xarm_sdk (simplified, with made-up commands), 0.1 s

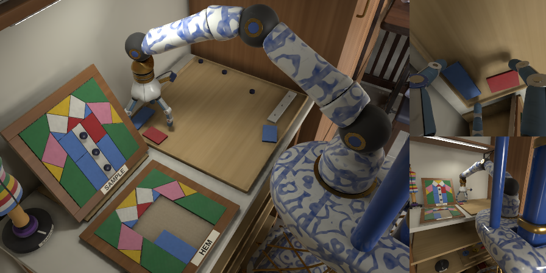R 630 168 40, -1 0 -100, -68 73 1, 124, tips 0 -70 147, 61 35 146, -61 35 146. Base. Camera -59 680 845, 46 -51 -73, -75 -66 -1
arm.set_servo_cartesian([630.5, 168.2, 39.5, 179.6, -0.4, -137.0])
arm.set_gripper_position(743)
arm.move_thumb(0.0, -70.3, 146.8)
arm.move_index(60.7, 34.6, 146.3)
arm.move_middle(-60.8, 35.0, 146.4)
base.move(0.0, 0.0, 0.0)

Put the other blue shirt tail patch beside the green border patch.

arm.set_servo_cartesian([632.3, 169.6, 37.2, 180.2, 0.1, -137.0])
arm.set_gripper_position(744)
arm.move_index(61.0, 34.7, 146.3)
arm.move_middle(-60.4, 35.5, 146.2)
base.move(0.0, 0.1, 0.0)
